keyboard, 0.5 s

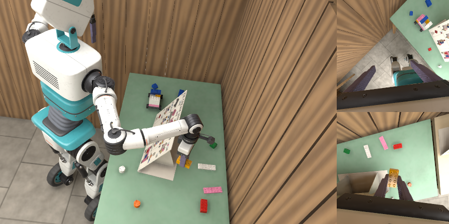R 198 1168 781, 1 100 0, -44 0 -90, 30. L -335 986 1410, 0 100 0, 78 0 -62, 128. Base. Camera 2182, 8 74 67, 99 -11 0

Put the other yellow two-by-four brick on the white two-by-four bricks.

R> a22 r67 w94 q4 x29
